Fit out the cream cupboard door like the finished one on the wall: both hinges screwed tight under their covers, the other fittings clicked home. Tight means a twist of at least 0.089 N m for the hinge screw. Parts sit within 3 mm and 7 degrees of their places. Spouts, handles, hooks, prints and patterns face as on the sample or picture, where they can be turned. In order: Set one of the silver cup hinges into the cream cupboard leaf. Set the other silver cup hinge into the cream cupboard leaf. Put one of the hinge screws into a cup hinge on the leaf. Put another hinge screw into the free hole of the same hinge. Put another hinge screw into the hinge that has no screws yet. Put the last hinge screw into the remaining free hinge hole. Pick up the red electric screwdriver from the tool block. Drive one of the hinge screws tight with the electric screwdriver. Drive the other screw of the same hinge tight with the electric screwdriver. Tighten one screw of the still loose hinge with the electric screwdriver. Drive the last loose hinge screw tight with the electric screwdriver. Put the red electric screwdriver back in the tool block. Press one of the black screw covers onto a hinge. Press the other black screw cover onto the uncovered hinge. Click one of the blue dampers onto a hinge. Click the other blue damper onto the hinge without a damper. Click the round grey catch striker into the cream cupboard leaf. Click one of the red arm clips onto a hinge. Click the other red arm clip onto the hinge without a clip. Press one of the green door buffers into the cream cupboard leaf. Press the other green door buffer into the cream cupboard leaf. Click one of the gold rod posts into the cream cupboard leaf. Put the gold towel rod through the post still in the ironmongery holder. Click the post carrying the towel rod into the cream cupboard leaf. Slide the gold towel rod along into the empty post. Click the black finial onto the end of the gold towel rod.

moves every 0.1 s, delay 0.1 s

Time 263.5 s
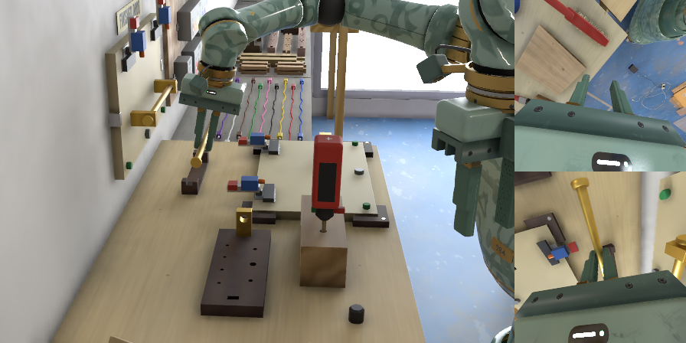C522 R474619571481598502402481508010e535559619 L556580413501600501593499536039e621546388

R512497437499500496500
R512499436499499496500
R512499436499499496500
R512500437499500496500
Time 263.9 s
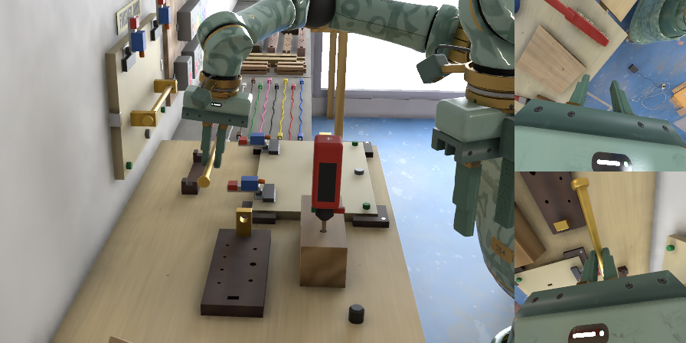C522 R479617543487599501401487508010e527557600 L556580413501600501593499536039e621546388

R512499436499500497500
R512499436499500497500
R512500438499500496500
R512503441499499496500
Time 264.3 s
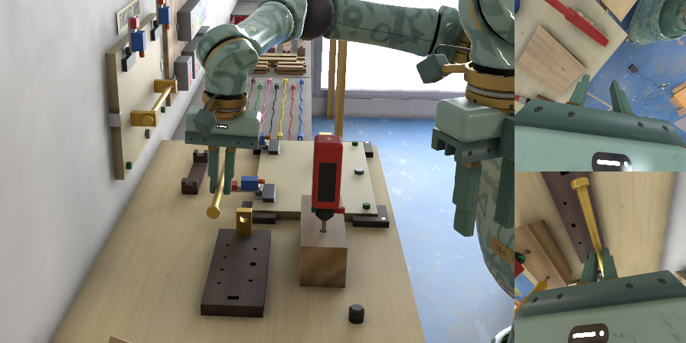C522 R486617511494600501400494508010e523557575 L556580413501600501593499536039e621546388

R510509447499499497500
R507523461
R504535476500500500500
R501538490500500500500
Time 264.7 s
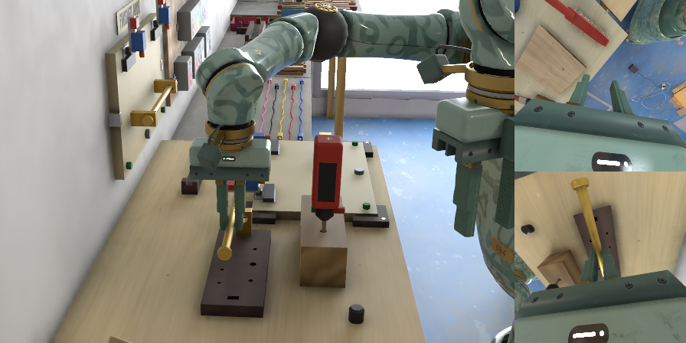C522 R491622488499600500400499507010e527562552 L557580413501600501593499536039e621546388

R499533498
R500521501
R500509501
R500502501
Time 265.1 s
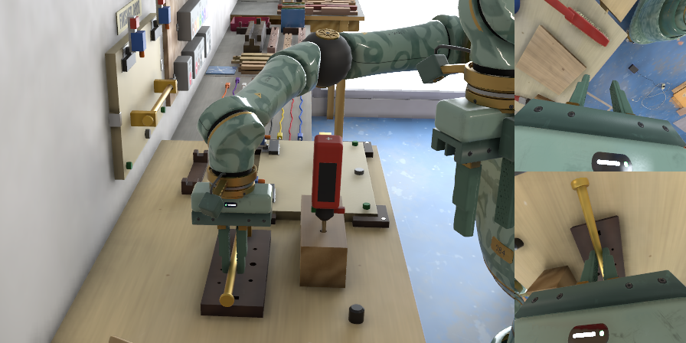C522 R491636485500600500400500507010e528571547 L556580413501600501593499536039e621546388

R500501501
R500500501
hold
hold
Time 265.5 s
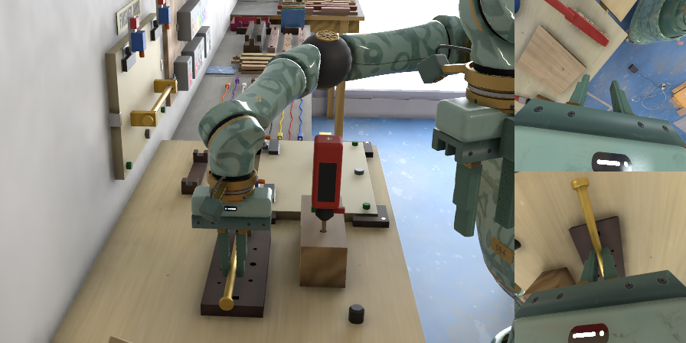C522 R491637485499600500400499507010e528571547 L556580413501600501593499536039e621546388

hold
hold
R500498501
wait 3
R501500501
R501500502
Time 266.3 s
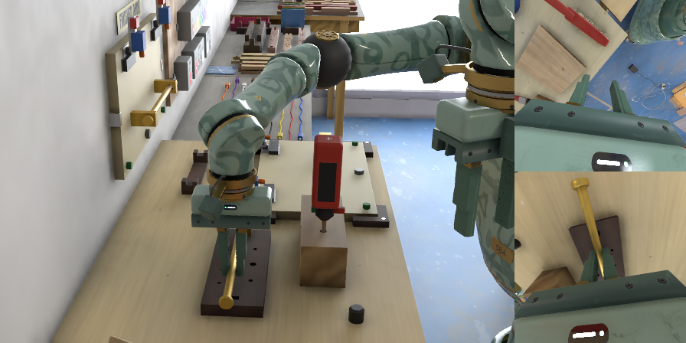C522 R491637486499600500400499507010e528571548 L556580413501600501593499536039e621546388

R501499504
R501499505
R502499505
R502499505
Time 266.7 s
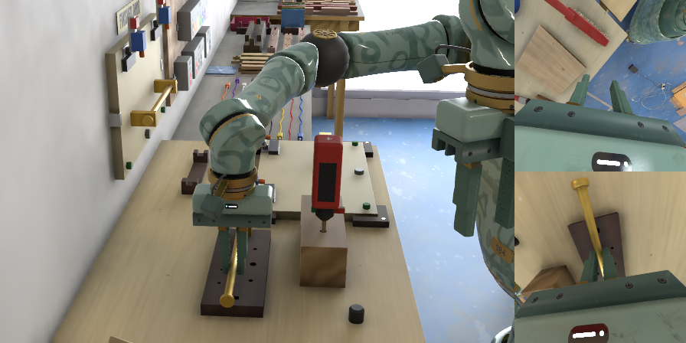C522 R491637487499600500400499507010e527571550 L556580413501600501593499536039e621546388

R501499504
R501499504
R501499505
R501499505
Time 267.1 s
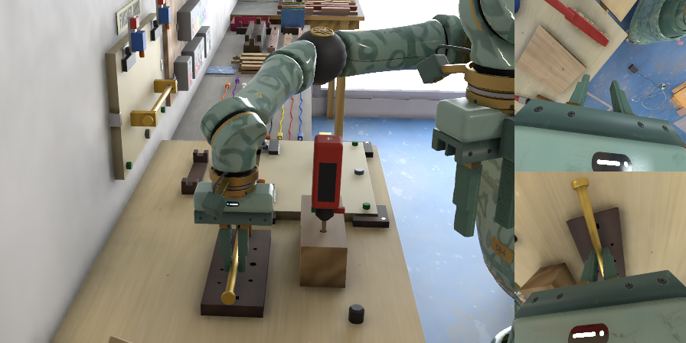C522 R492637489499600500400499507010e526570552 L556580413501600501593499536039e621546388

R501500503
hold
hold
hold
R501499505
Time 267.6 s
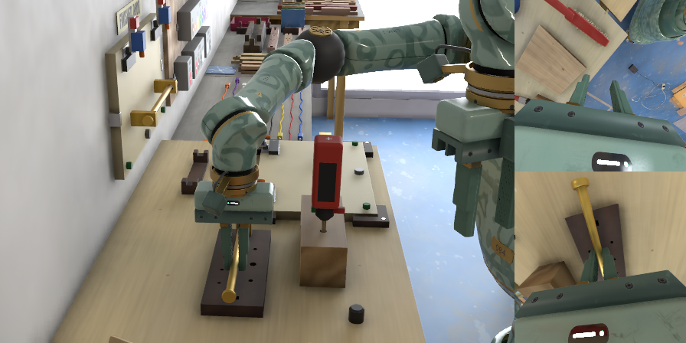C522 R492637490499600500400499507010e526570554 L556580413501600501593499536039e621546388

R502499511
R502499521
R502499530
R503499535
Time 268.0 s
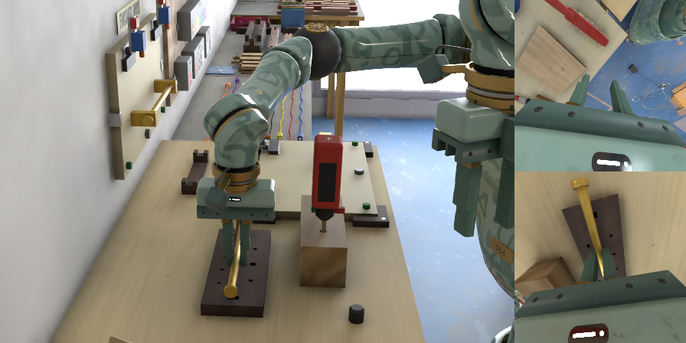C522 R492637495499600500400499507010e524570560 L556580413501600501593499536039e621546388

R504499535
R503499535
R503499535
R503499531
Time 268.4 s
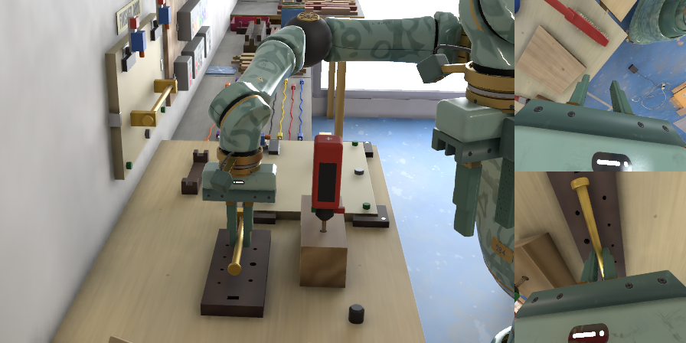C522 R493637508499600500400499507010e522568576 L556580413501600501593499536039e621546388

R503499525
R502500516
R501500508
R500499503
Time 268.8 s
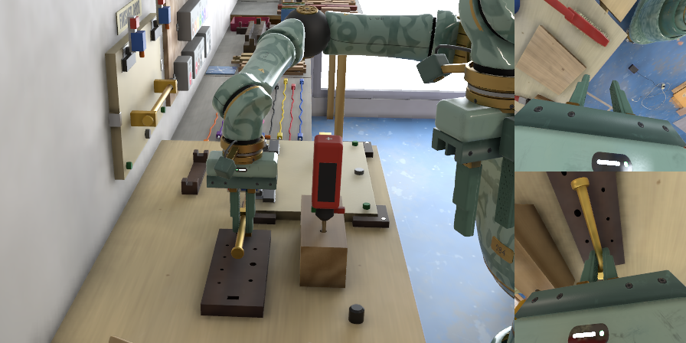C522 R494637521499600500400499507010e523567587 L556580413501600501593499536039e621546388

hold
hold
hold
R501500500500500500530
hold
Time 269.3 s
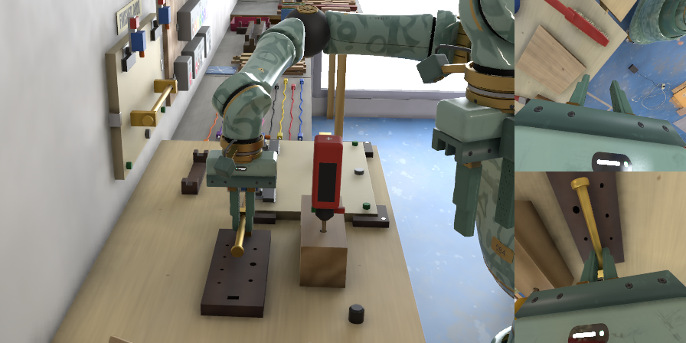C522 R494637522499600500400499507010e523567587 L556580413501600501593499536039e621546388

hold
hold
R500499501
R501500504
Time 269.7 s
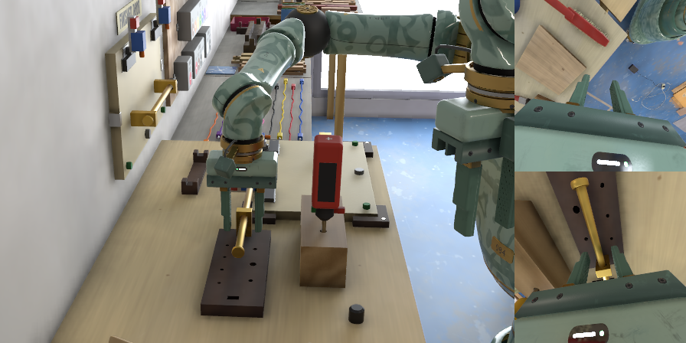C522 R494637522499600500400499507040e523567587 L556580413501600501593499536039e621546388

R501501508
R501502514
R502502514
R501502509
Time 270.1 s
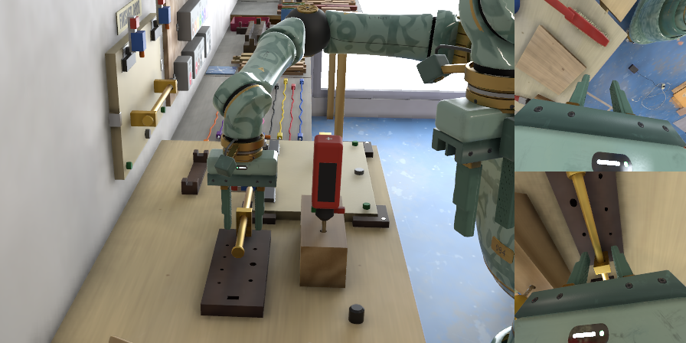C522 R494637524499600500400499507040e523567590 L556580413501600501593499536039e621546388

R501501505500500500480
hold
R500499501
hold
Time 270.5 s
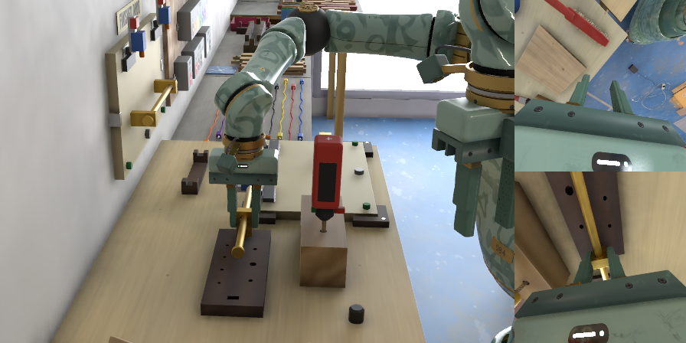C522 R494638528499600500400499507025e524568593 L556580413501600501593499536039e621546388

hold
R500499501500500500492
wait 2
R501498500
R501497500
R501493500
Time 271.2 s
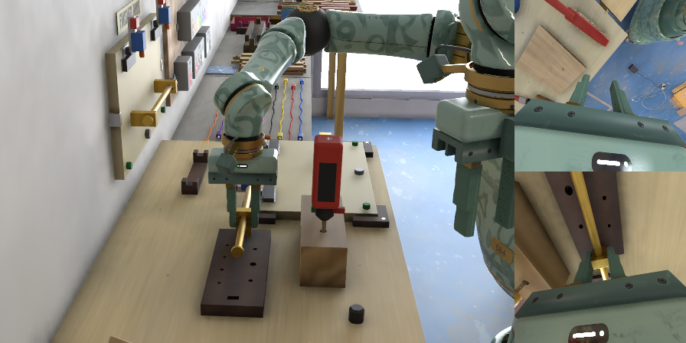C522 R494638528500600500400500507025e524568593 L556580413501600501593499536039e621546388

R500490501
R498487500
R495484499
R486485496
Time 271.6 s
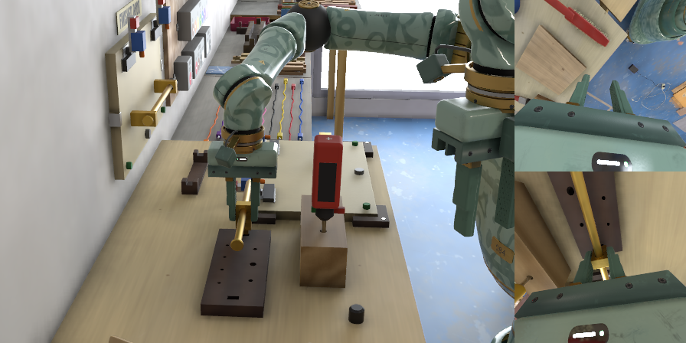C522 R494635528500600500400500507025e524565593 L556580413501600501593499536039e621546388

R479489493
R477494493
R480498494
R488501497
